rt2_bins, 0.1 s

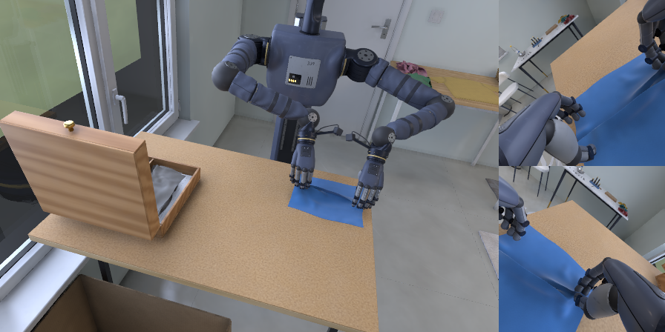R 511 69 865, 3 7 -100, 100 -1 3, 0, tips 16 43 122, 21 57 125, 4 60 124, -12 56 121, -28 58 109. L 525 246 852, 1 -7 -100, -99 16 -2, 50, tips 15 -14 124, 21 -79 125, 4 -80 126, -12 -80 121, -28 -82 109. Base. Camera 1451 -41 1569, -81 -8 -58, -16 98 9

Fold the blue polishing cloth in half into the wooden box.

0 128 128 133 128 128 128 255 128 128 128 128 128 128 128 128 128 128 128 128 128 128 128 128 128 128 128 128 128 122 128 128 128 128 128 128 128 128 128 128 128 128 128 128 128 128 128 128
